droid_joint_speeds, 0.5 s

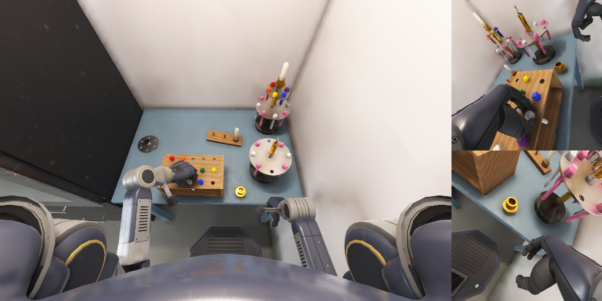R joints -4 -34 1 116 0 -70 4, 212 -190 63, -42 1 -91, 91 0 -42, 41, tips 15 19 124, 24 75 126, 7 74 125, -10 40 66, -22 39 60. L joints -4 -16 11 114 33 -75 -54, 343 150 135, 1 -1 -100, -70 72 -1, 14, tips 15 -31 124, 24 -60 125, 6 -61 125, -10 -40 65, -21 -39 58. Torso joints 700. Base. Head 0 59. Camera 99 0 786, 52 0 -86, 0 -100 0

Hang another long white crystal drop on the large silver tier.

[0.00, 0.00, 0.00, 0.00, 0.00, 0.00, 0.00, 0.58, 0.000, 0.000, 0.000, 0.000, 0.000, 0.000, 0.000, 0.000, 0.000, 0.000, 0.000, 0.000, 0.000, 0.000, 0.000, 0.00, 0.02, 0.00, 0.06, -0.02, -0.07, 0.05, 1.00, 0.000, 0.000, 0.000, -0.002, 0.005, 0.000, 0.000, 0.002, -0.001, 0.000, 0.000, -0.009, 0.001, -0.001, -0.005, 0.000, 0.000, 0.000, 0.000, 0.00, 0.00]
